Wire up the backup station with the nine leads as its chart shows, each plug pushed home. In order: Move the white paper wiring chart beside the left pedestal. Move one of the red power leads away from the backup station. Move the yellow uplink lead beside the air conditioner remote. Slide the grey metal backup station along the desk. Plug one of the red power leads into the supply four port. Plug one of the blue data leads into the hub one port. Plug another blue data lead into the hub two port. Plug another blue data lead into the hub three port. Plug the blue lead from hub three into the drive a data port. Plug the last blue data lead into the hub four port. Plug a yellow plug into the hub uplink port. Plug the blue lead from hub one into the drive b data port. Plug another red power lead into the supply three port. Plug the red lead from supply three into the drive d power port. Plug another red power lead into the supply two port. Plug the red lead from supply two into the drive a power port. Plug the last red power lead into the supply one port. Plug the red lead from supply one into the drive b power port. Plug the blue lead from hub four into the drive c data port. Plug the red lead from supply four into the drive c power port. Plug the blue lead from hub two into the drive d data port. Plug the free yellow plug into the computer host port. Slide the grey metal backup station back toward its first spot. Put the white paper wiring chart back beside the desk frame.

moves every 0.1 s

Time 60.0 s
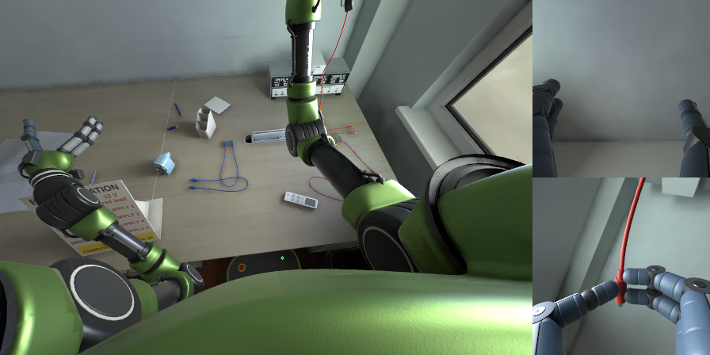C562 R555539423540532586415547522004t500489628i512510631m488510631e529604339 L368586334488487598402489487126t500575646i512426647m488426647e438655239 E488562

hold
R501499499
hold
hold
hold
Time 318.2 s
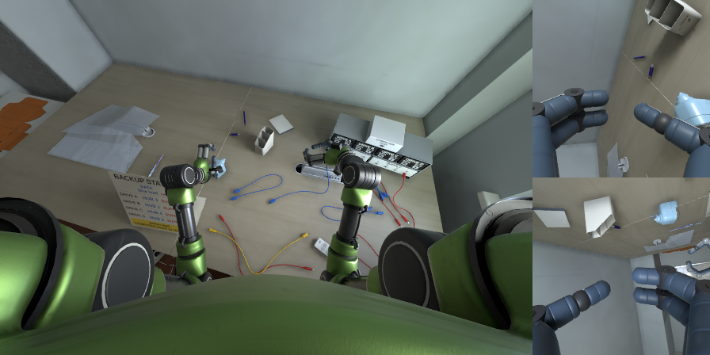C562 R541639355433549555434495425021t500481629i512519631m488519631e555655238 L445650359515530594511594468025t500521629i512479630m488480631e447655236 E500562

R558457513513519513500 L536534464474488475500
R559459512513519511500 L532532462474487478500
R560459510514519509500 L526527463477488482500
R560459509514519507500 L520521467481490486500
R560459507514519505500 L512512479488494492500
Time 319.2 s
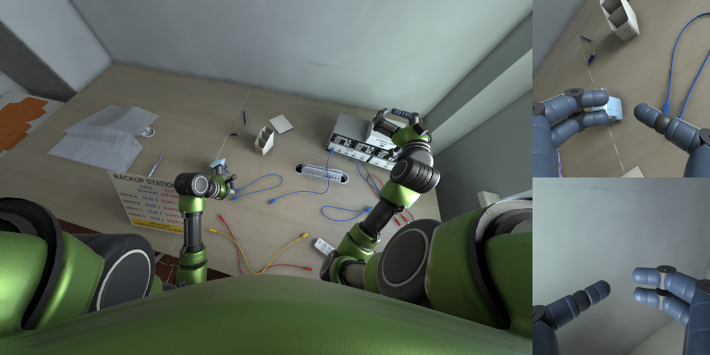C562 R598598364475499597403504475021t500481629i512519631m488519631e558656250 L461666341512562578551563442025t500521629i512479630m488480631e446654228 E500562

R540461495514516496500
R531466495512513495500
R519478496508508496500
hold
hold
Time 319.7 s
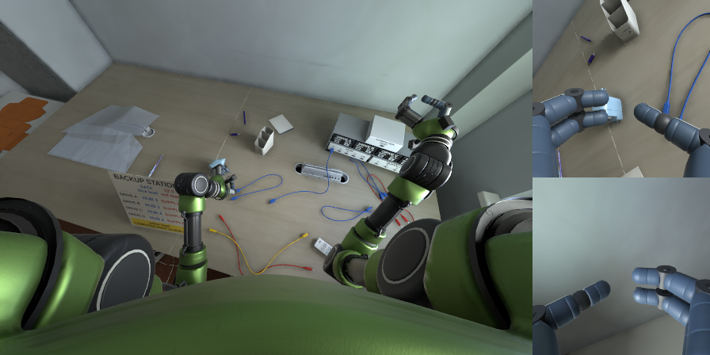C562 R609586363489487599401511490021t500481629i512519631m488519631e562655255 L460666341512562578551563442025t500521629i512479630m488480631e446654228 E500562

hold
R499499499
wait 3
R499499498
hold
hold
R499499499
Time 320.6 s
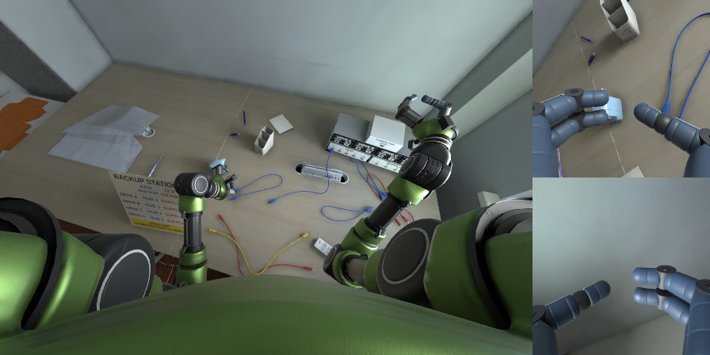C562 R608586363489487599401511491021t500481629i512519631m488519631e562655255 L460666341512562578551563442025t500521629i512479630m488480631e446654228 E500562

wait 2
R499498499 L500498499
R499494498e500494500 L500494499e500494500
R500487498e499488499 L500487499e500488500
R500480498e500480499 L499480499e500480500
R500474499e501476501 L499475499e500477501
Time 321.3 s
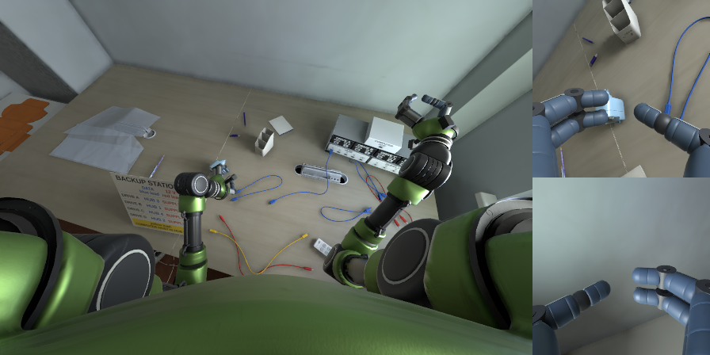C562 R608586363489487599401511491021t500481629i512519631m488519631e562655255 L461666341512562578551563442025t500521629i512479630m488480631e446654228 E500562

R499468499e503474504 L499469499e500475503
R499468499e503474504 L500469499e500475503
R499471499e501475502 L500472499e500475502
R500474499e500475500 L500474498e500475500
R500474498e500475500 L500475498e500475500
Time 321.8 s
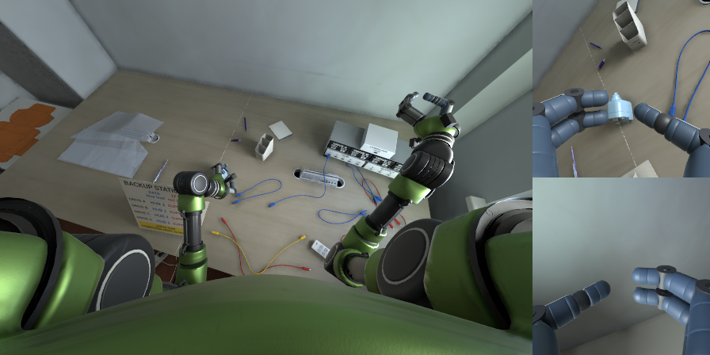C562 R608585363489487599401511491021t500481629i512519631m488519631e563654256 L461664341512562578551563442025t500521629i512479630m488480631e446653229 E500562

R500475498e499475499 L499476498e500475500
R499475498e499475499 L499476499e500475500
R499475499e499475499 L499476499e500475500
R499474499e500475500 L500474499e500475501
R500475499e500475500 L500475499e500475501
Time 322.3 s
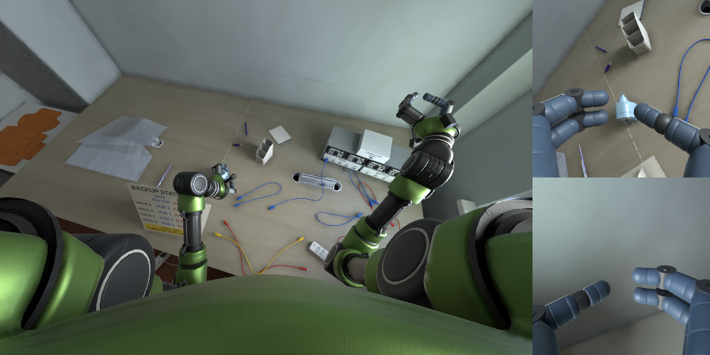C562 R608585363489487599401511491021t500481629i512519631m488519631e562654256 L460665341512562578551563442025t500521629i512479630m488480631e446653229 E500562

R500475498e500475500 L500475499e500475501
R500475498e500475500 L500475499e500475500
R499475498e499475500 L499475499e500475500
R499476499e499475498 L499477499e500475499
R499480499e497476495 L499481499e500474497
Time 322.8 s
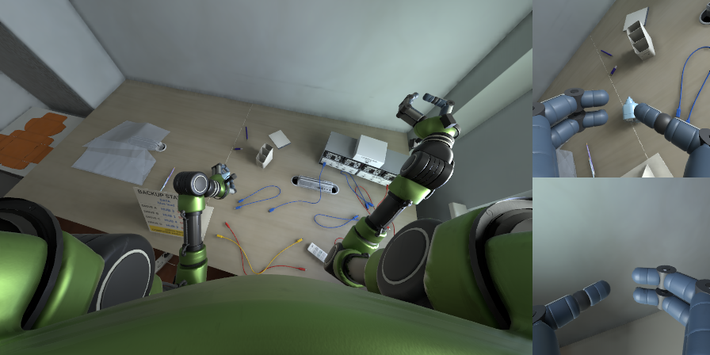C562 R608585363489487599401511491021t500481629i512519631m488519631e562654256 L460665341512562578551563442025t500521629i512479630m488480631e446653229 E500562

R499487499e497483496 L500488499e500482498
L500494499
hold
hold
L499512500495500500500
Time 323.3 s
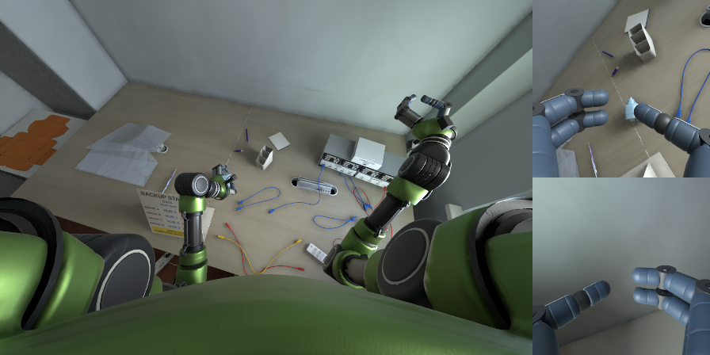C562 R608586363489487599401511491021t500481629i512519631m488519631e562655255 L461666341512562578551563442025t500521629i512479630m488480631e446654228 E500562

L499528500490500499500
L499544500485500499500
L500554499482500498500
L501561498479501498500
L502565497476502497500
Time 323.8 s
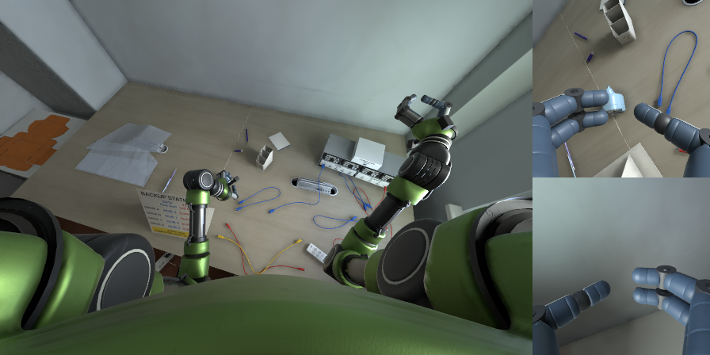C562 R608586363489487599401511491021t500481629i512519631m488519631e562655255 L461687341514578561552547429025t500521629i512479630m488480631e446655235 E500562

R500499498 L502566498475502496500
L503567500475503496500
L503567503476503497500
L502566505478502499500
L499563505481500501500
